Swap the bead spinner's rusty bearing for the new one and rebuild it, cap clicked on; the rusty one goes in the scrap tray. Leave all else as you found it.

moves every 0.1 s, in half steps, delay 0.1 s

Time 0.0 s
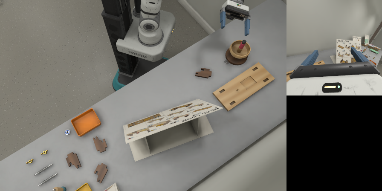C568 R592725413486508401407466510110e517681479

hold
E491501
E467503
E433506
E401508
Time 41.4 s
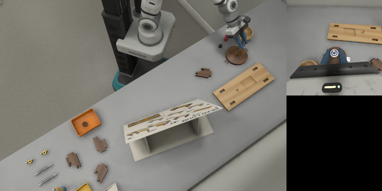C568 R621782428547573451428500431027e522682475

R500572500
R502554500
R502538500
R502522500
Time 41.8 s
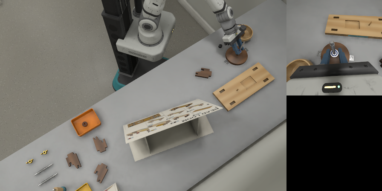C568 R621793428547573451428500431027e529684473

R502516500
hold
hold
R500500500
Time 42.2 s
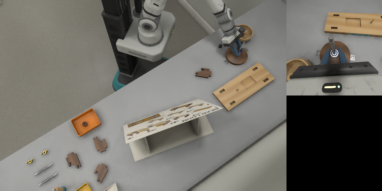C568 R621796428547573451428500431027e532685472

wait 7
R500500500500500500524
hold
hold
hold
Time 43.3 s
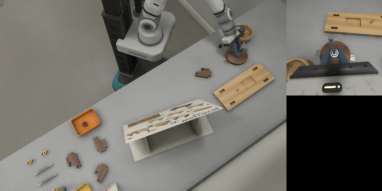C568 R621796428547573451428500431034e531685472

hold
hold
hold
R493494507
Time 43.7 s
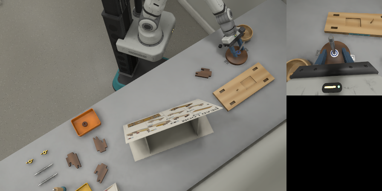C568 R621796428547573451428500431051e532685472

R483488518
R480478541498500498500
R482468570495500495490
R499468591491500493500
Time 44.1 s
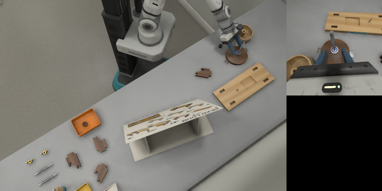C568 R618793433548573451428500431051e527684475

R522476600490500488500
R542484599488500488500
R548488598486500488500
R541492581490498488500
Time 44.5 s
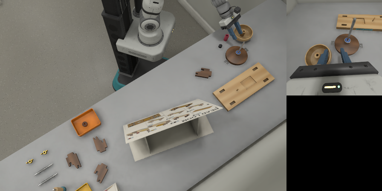C568 R621788453553565445428500431041e526683482

R528494557493498491500
R514496528
R506500511498500498500
hold
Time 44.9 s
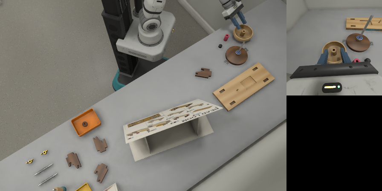C568 R628787466557558441428500431041e532685487

hold
hold
R503508494
R510518489
R517530482
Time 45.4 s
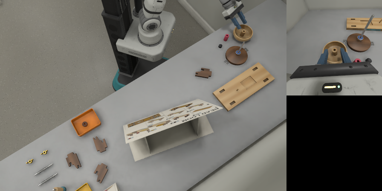C568 R629788465557557441428500430041e534686487

R519538479
R517532482
R510520489
R507512493
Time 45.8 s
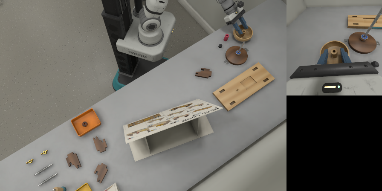C568 R632795462557557441428500431041e541689487

R505510495
R505508497
hold
hold
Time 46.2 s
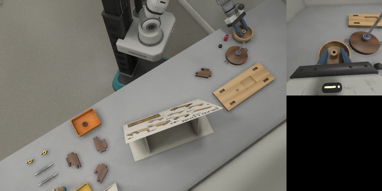C568 R633797461557557441428500430041e543690487

R498498500500500500460
hold
hold
hold
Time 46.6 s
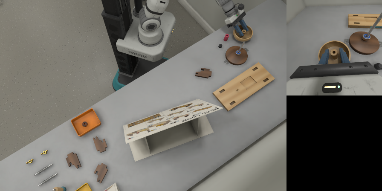C568 R633796461557557441428500430026e543690487

hold
hold
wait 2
R500484500
R500464498
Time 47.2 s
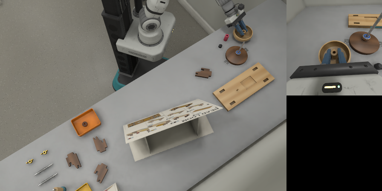C568 R633796461557557441428500430021e543690487

R495440491
R492422483
R488410470
R484406457
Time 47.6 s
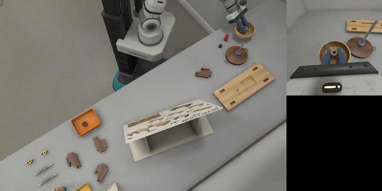C568 R632785459557558441428500430021e534686485

R481408449
R479412440
R474422431
R471436421
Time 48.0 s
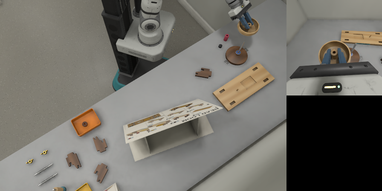C568 R628763446557558442428500430021e514680480

R470464419
R471490425500502502500
R480510446
R490516470
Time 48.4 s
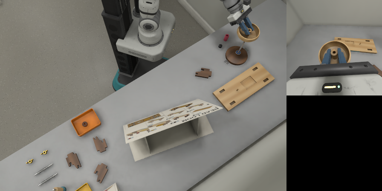C568 R622757430557558441428500430021e508680479

R496512487
hold
hold
hold
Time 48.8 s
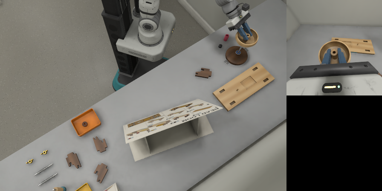C568 R621759427557558441428500431021e509680478

R500508500
R500516500
R500520500
R500524502
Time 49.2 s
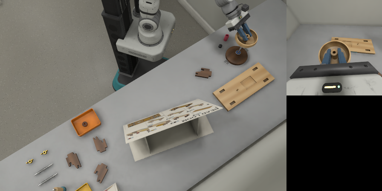C568 R621762427556558441428500431021e510680478

R500540502
R500562498
R500576498
R500582500
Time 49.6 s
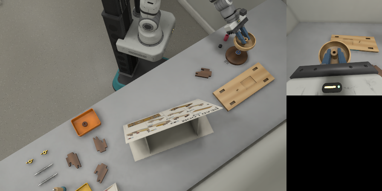C568 R621772428556558441428500431021e517681477

R500568500
R500550500500498500500
R498532500
R498520500
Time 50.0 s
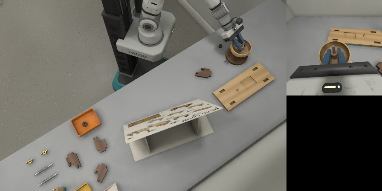C568 R621785428557558442428500430021e526683475

R500508500
R500502500
hold
hold
R500500500
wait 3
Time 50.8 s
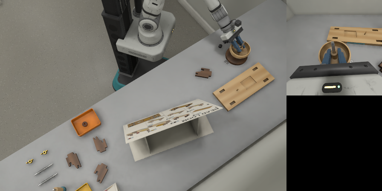C568 R621786428557558441428500430021e527683475

R500500500500500500519
hold
hold
hold
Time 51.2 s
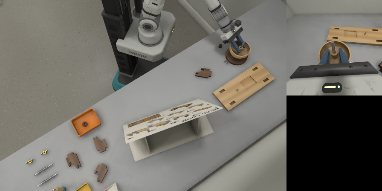C568 R621787428557558441428500430035e527683474

hold
hold
R497496504
R490486511
R478474525
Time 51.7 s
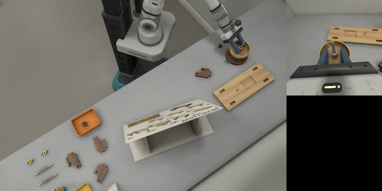C568 R620785428557558441428500430040e525683475

R463464547
R454470568500500500504
R455494584
R460522591
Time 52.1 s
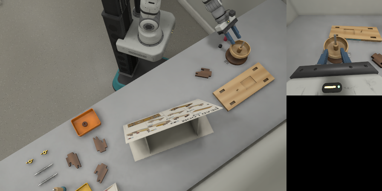C568 R612780440557557441428500430043e515681479

R468538590
R474540579
R482532556
R489520535
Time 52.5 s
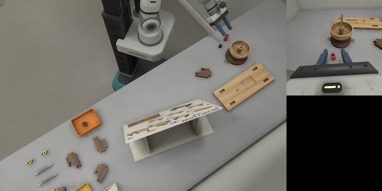C568 R605788458557557441428500430044e515681483

R494508515
hold
hold
R505512495
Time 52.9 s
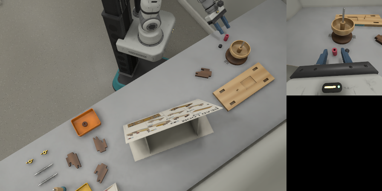C568 R604789460557558441428500430044e516681484

R512526490
R517540482
R519546481
R516538484
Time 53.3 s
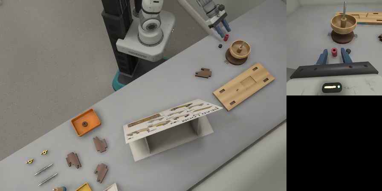C568 R607795458557558441428500430044e523682484

R512526490
R507516491
R505512493
R503508496
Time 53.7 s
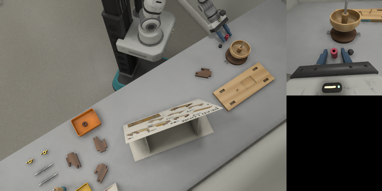C568 R610801455557558441428500430044e533685484

hold
hold
R500500500500500500460
R500500500500500500460
R500500500500500500460
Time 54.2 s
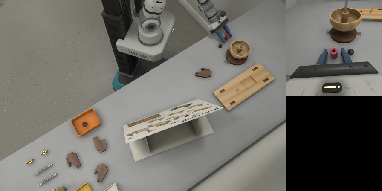C568 R610801455557558441428500430044e533685484

R500498500500500500464
hold
hold
hold
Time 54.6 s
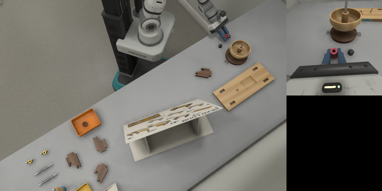C568 R610801455557558441428500430021e533685484

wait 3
R500484500
R500464498
R504442488
R510426473
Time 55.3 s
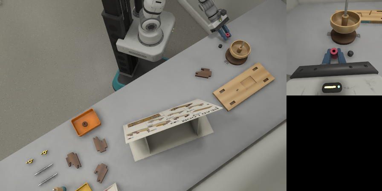C568 R610797455557558441428500430020e529684484

R517418454
R523416441
R528420431
R529424427
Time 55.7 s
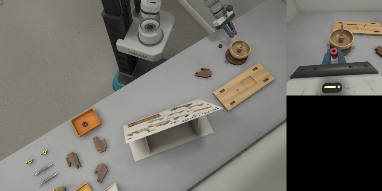C568 R613781446557558442428500430020e515681480

R529428429
R526434435
R519460452
R510488471
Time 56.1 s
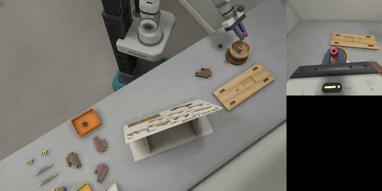C568 R620765431557558442429500430020e510680478

R506502487
hold
R500500500500502500500
hold
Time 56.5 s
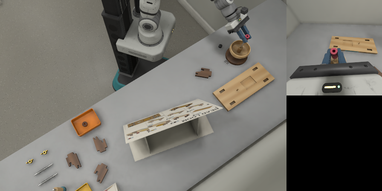C568 R621764427557558442429500430020e511680478

hold
R500506500
R500514502
R500518502
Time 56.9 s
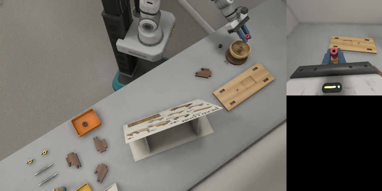C568 R621765427557558441428500431020e512680478

R500522500
R500534500
R500548500
R500548500
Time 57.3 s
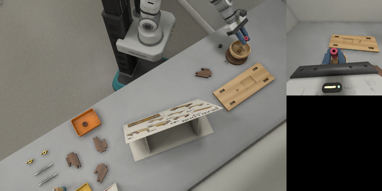C568 R621770427557558441428500431020e515681477

R500540500
R498526500
R498516500
R500508500
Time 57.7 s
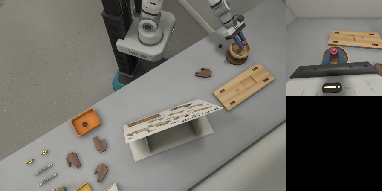C568 R621779427557558441428500431020e521682476

hold
hold
R500502500500500500524
hold
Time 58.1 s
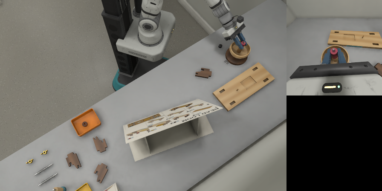C568 R621779427557558441428500431020e522682476

hold
hold
hold
hold
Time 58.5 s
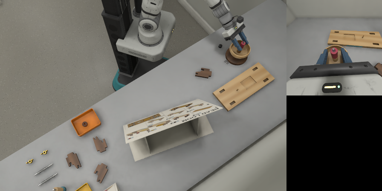C568 R621780427557558441428500431044e522682476

R495494505
R486488514
R467484531500502500500
R448488551500506500500
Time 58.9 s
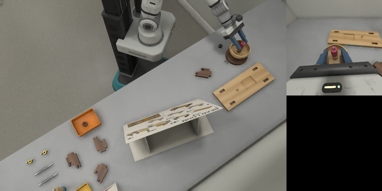C568 R619778429557558441428500431044e520682476

R436506561500512500500
R434534561500520500500
R439556558500524500500
R441564554500524500500
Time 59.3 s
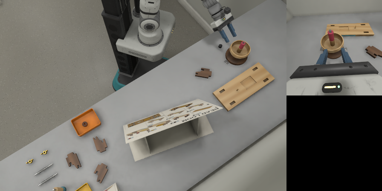C568 R604783443548557434419500441044e514680481

R449556543502522500500
R465540529502516500500
R482524515
R493510507500504502500
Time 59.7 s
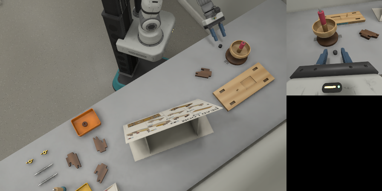C568 R596792450541558429413500451044e520682483

hold
R500500500500500500500
hold
hold
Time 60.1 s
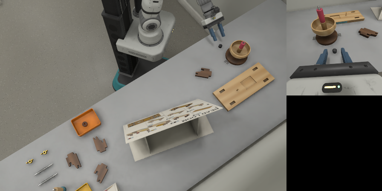C568 R596793451540557428413500451044e521682484

R503510494
R508520487
R511532479
R514536476
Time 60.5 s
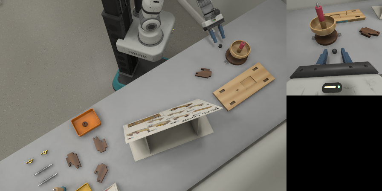C568 R597797448540557428413500451044e527683484

R511532479
R508522487
R505514491
R505510493
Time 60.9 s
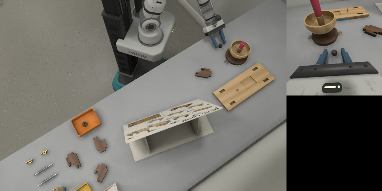C568 R599802445540558428412500452044e533685483

R503506496
hold
hold
R500500500500500500460
R500500500500500500460
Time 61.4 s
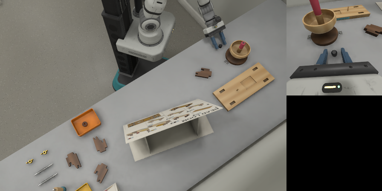C568 R599803444540557428413500451044e535686483

R500500500500500500460
R500498500500500500460
R500498500500500500467
hold
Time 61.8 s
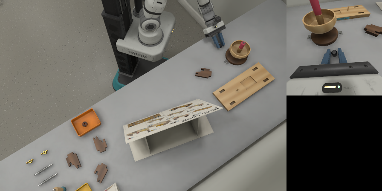C568 R599803444540557428413500451020e535686483

hold
hold
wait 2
R500484500
R500464498
